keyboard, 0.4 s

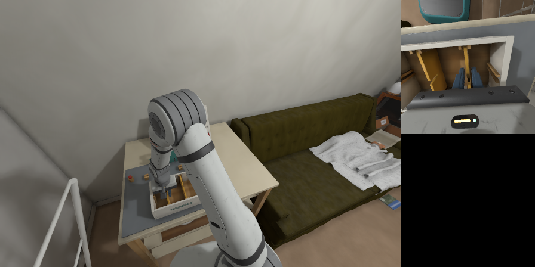R -172 707 387, 0 100 0, -94 0 -33, 16. Base. Camera 782, 0 62 78, 100 0 0

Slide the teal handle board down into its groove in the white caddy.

> a3 r80 w18 e7 z18
